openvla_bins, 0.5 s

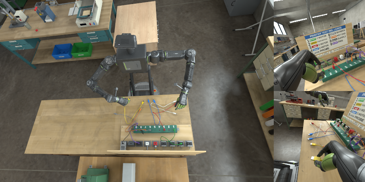R -91 93 1535, 37 1 93, 86 38 -34, 4, tips 16 34 125, 16 60 126, 7 45 63, -10 43 56, -22 42 51. L 345 146 1295, -34 74 58, 9 -58 81, 13, tips 15 -27 124, 15 -67 125, 7 -44 74, -10 -41 66, -21 -39 59. Base. Camera 1492, -15 -43 -89

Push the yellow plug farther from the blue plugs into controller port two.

115 158 72 67 107 155 0 128 128 128 128 128 128 128 128 128 128 128 128 128 128 128 128 128 128 128 128 128 36 128 128 128 128 128 128 128 128 128 128 128 128 128 128 128 128 128 128
